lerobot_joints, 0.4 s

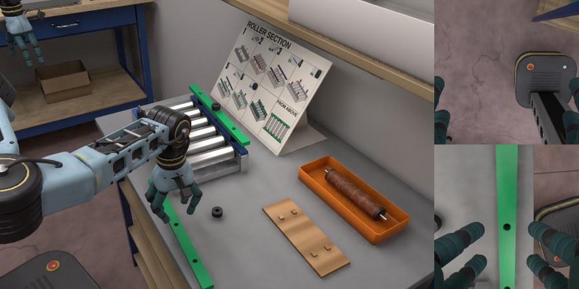R joints 109 111 -120 120 78 -83 -149, 306 -467 867, 0 0 -100, -94 33 0, 40, tips 18 -28 131, 19 28 131, -19 28 131, -19 -28 131. L joints 107 86 -96 137 -82 96 -39, 329 290 993, 0 0 -100, 0 -100 0, 112, tips 19 66 131, 19 -66 131, -19 -66 131, -19 66 131. Torso joints 678. Base. Camera -52 -954 1482, 57 57 -59, 71 -71 0
{"right_j1.pos": 109.1, "right_j2.pos": 110.8, "right_j3.pos": -119.6, "right_j4.pos": 120.1, "right_j5.pos": 78.5, "right_j6.pos": -83.5, "right_j7.pos": -149.1, "right_grip.pos": 36, "right_thumb_x.pos": 18.1, "right_thumb_y.pos": -28.1, "right_thumb_z.pos": 131.1, "right_index_x.pos": 18.6, "right_index_y.pos": 27.8, "right_index_z.pos": 131.0, "right_middle_x.pos": -18.6, "right_middle_y.pos": 28.1, "right_middle_z.pos": 131.0, "right_ring_x.pos": -18.6, "right_ring_y.pos": -28.2, "right_ring_z.pos": 131.2, "left_j1.pos": 106.7, "left_j2.pos": 85.9, "left_j3.pos": -96.3, "left_j4.pos": 136.5, "left_j5.pos": -81.6, "left_j6.pos": 96.3, "left_j7.pos": -38.9, "left_grip.pos": 100, "left_thumb_x.pos": 18.5, "left_thumb_y.pos": 66.1, "left_thumb_z.pos": 131.0, "left_index_x.pos": 18.6, "left_index_y.pos": -66.1, "left_index_z.pos": 131.0, "left_middle_x.pos": -18.6, "left_middle_y.pos": -66.1, "left_middle_z.pos": 131.0, "left_ring_x.pos": -18.6, "left_ring_y.pos": 66.1, "left_ring_z.pos": 131.0, "t1.pos": 677.8, "forward.pos": 0.0, "left.pos": 0.0, "turn_left.pos": 0.0}

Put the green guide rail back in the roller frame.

{"right_j1.pos": 102.0, "right_j2.pos": 107.0, "right_j3.pos": -123.6, "right_j4.pos": 117.1, "right_j5.pos": 76.1, "right_j6.pos": -72.0, "right_j7.pos": -147.0, "right_grip.pos": 36, "right_thumb_x.pos": 18.5, "right_thumb_y.pos": -28.5, "right_thumb_z.pos": 131.3, "right_index_x.pos": 18.6, "right_index_y.pos": 27.8, "right_index_z.pos": 131.0, "right_middle_x.pos": -18.6, "right_middle_y.pos": 28.8, "right_middle_z.pos": 130.8, "right_ring_x.pos": -18.6, "right_ring_y.pos": -28.3, "right_ring_z.pos": 131.2, "left_j1.pos": 106.8, "left_j2.pos": 85.9, "left_j3.pos": -96.2, "left_j4.pos": 136.6, "left_j5.pos": -81.5, "left_j6.pos": 96.4, "left_j7.pos": -38.9, "left_grip.pos": 100, "left_thumb_x.pos": 18.6, "left_thumb_y.pos": 66.1, "left_thumb_z.pos": 131.0, "left_index_x.pos": 18.6, "left_index_y.pos": -66.1, "left_index_z.pos": 131.0, "left_middle_x.pos": -18.6, "left_middle_y.pos": -66.1, "left_middle_z.pos": 131.0, "left_ring_x.pos": -18.6, "left_ring_y.pos": 66.1, "left_ring_z.pos": 131.0, "t1.pos": 677.1, "forward.pos": 0.1, "left.pos": 0.1, "turn_left.pos": 0.0}
